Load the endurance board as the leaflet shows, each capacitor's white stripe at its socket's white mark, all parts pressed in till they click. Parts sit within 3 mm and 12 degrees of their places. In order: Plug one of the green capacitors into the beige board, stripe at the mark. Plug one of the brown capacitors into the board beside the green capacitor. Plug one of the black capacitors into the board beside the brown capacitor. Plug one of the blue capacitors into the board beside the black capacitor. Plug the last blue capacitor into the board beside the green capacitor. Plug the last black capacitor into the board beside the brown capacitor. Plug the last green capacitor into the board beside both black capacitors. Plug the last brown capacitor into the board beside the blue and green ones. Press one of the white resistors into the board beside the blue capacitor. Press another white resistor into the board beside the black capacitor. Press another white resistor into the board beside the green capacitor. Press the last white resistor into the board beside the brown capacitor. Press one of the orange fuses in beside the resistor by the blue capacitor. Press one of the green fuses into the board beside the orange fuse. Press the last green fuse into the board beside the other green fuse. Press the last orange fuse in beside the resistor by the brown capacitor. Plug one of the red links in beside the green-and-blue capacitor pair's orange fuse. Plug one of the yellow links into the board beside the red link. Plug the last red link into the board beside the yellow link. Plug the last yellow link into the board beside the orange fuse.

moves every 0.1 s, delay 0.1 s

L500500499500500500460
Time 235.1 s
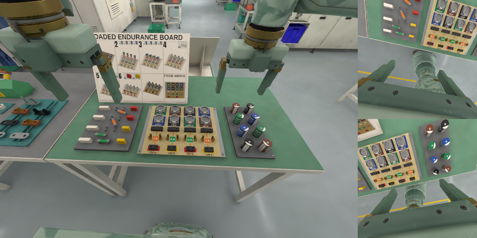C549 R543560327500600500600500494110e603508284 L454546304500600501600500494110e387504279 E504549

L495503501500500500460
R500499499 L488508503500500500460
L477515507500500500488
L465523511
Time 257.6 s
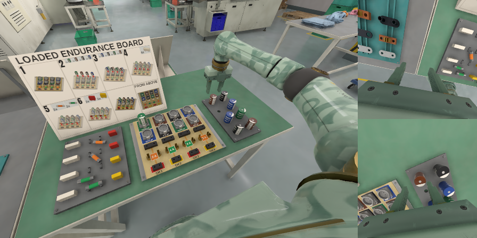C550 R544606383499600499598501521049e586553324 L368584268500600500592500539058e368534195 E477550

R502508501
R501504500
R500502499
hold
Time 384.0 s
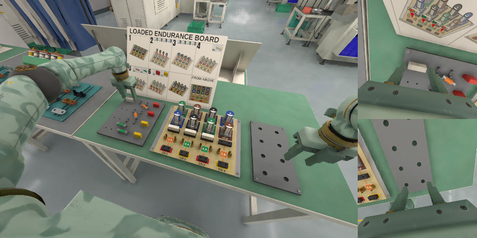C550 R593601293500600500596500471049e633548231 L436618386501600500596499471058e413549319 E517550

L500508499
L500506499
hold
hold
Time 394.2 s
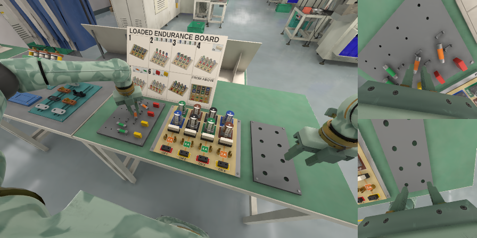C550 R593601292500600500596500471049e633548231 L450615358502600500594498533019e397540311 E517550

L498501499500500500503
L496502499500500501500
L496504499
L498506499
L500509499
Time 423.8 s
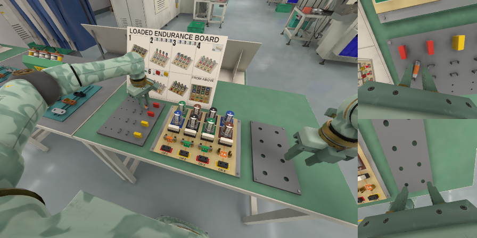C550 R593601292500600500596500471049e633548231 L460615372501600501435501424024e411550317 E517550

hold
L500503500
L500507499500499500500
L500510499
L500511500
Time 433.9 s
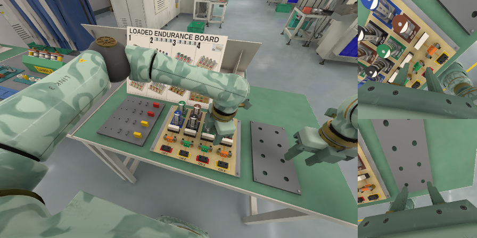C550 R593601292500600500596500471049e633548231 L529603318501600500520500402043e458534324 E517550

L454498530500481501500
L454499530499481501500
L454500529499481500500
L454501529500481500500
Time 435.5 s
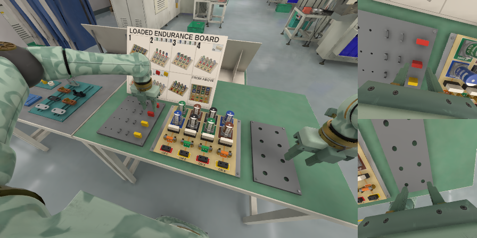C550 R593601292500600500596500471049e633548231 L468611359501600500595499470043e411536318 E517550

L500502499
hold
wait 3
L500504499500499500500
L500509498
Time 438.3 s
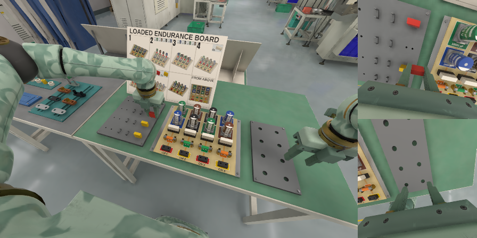C550 R593601293500600500596500471049e633548231 L475608342500600501596500471030e410532318 E517550

L524499448
L523501448
L522502450
L517504462
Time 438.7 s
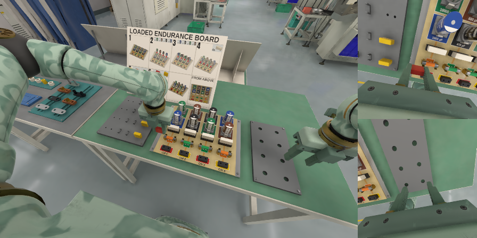C550 R593601293500600500596500471049e633548231 L485609321500600501596500471030e417530321 E517550

L511505477
L505505489
L501504496
hold
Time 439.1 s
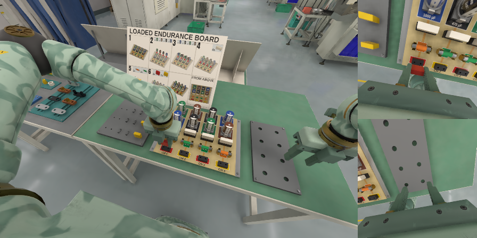C550 R593601292500600500596500471049e633548231 L489611312500600500596500471030e421531322 E517550

L500501500500501500500
hold
hold
hold
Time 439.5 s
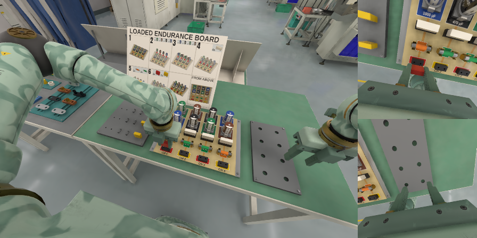C550 R593601292500600500596500471049e633548231 L489611312500600500596500470030e421531322 E517550

L500503501
L500506502
L500506501
L500505500
L500506500
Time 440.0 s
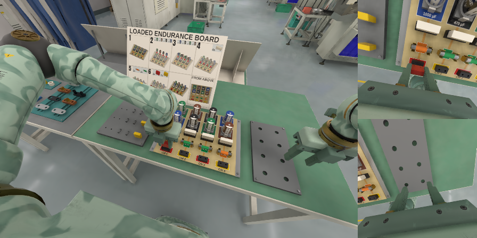C550 R593601292500600500596500471049e633548231 L489613312500600500596500471030e422533322 E517550

L499506500
L499506500
L500506499
L500506499
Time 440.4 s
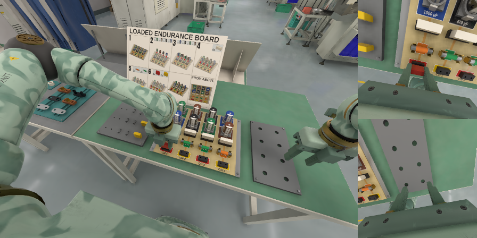C550 R593601292500600500596500471049e633548231 L489616313500600500596500471030e422535322 E517550

L500507499500501500500
L500510499
L500511500
L500512500500500500500
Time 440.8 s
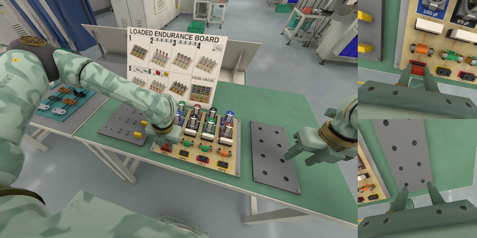C550 R593601293500600500596500471049e633549232 L489617313500600501595500470030e422535323 E517550

L499511499
L499506499
L500501499
L500499499
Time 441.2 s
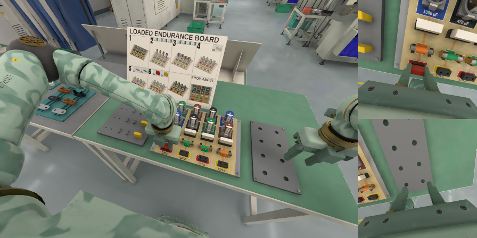C550 R593601293500600500596500471049e633548231 L489617313500600501595500470030e422535323 E517550

L500498499
hold
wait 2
L500498499499500500513
hold
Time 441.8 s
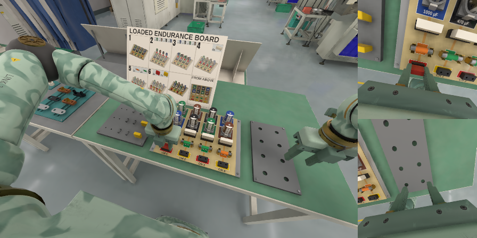C550 R593601292500600500596500471049e633548231 L489617313501600501595500470030e422535322 E517550

hold
hold
L500496500
L500490500
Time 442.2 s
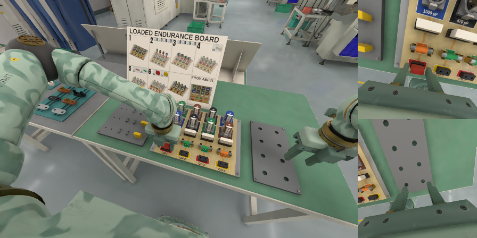C550 R593601292500600500596500471049e633548231 L489616312501600500595500470043e422534322 E517550

L499482501
L497475501
L487474505
L472480513
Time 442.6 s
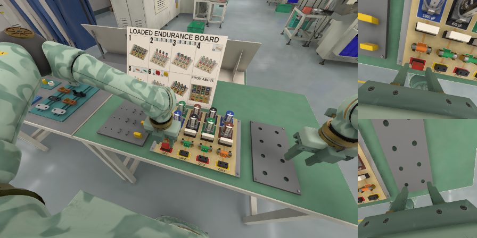C550 R593601292500600500596500471049e633548231 L488608313501600501595500470043e418528321 E517550

L459488519
L452496523
L452504523
L455512521
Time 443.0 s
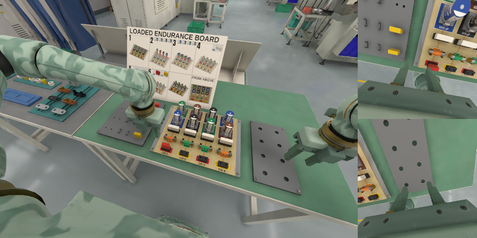C550 R593601292500600500596500471049e633548231 L471603322501600500595499470043e399529311 E517550

L465517516
L480519509
L492516504500499500500
L498509501500499500500
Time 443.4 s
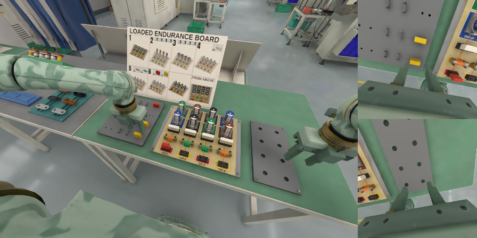C550 R593601292500600500596500471049e633548231 L459610328501600500595499470043e392534306 E517550

L499504500
L500502499
hold
hold
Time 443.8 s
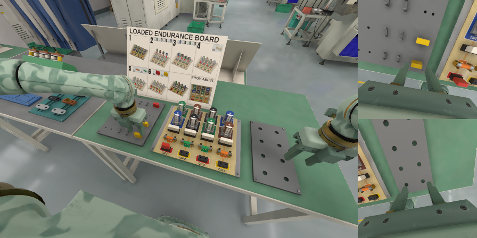C550 R593601293500600500596500471049e633548231 L458612328501600500596499471043e392535307 E517550

hold
hold
L499504500
L498509500500501501500
L498511500
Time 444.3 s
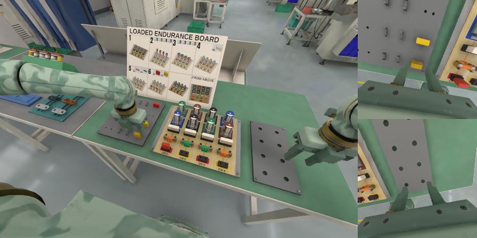C550 R593601293500600500596500471049e633548231 L458614328501600500595500470043e392535307 E517550

L499511500
L499511499
L500511499
L500507500
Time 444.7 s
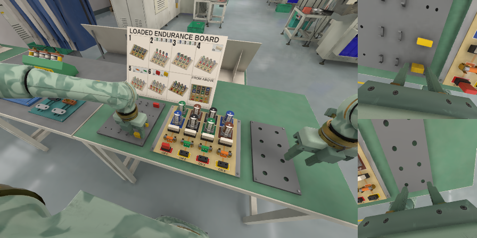C550 R593601293500600500596500471049e633548231 L458619328500600500595500470043e393538308 E517550

hold
L500500500
L500500499500500500460
L500500499500500500460
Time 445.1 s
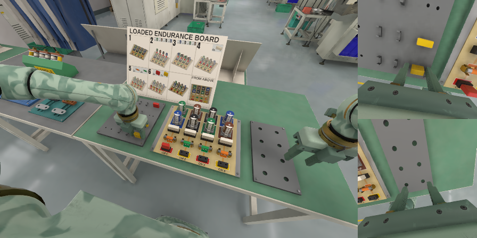C550 R593601293500600500596500471049e633548231 L458620328500600500595500470030e393538308 E517550

L500500499500500500470
hold
L500499500
L500495500
L500490500
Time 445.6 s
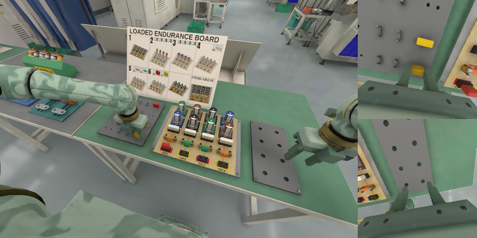C550 R593601292500600500596500471049e633548231 L458619328500600500595500470030e393538308 E517550

L501482499
L504474498
L514469494
L526469489e518480512
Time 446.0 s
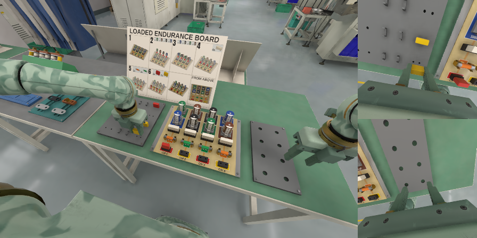C550 R593601293500600500596500471049e633548231 L460609327500600500595500470030e394533308 E517550

L538476485500499500500
L546484481
L550492479
L551496479
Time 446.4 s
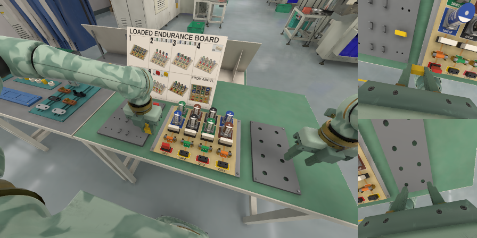C550 R593601293500600500596500471049e633548231 L479602319500600501596501471030e409526317 E517550

L551501478
L551504478
L547510480
L541515483
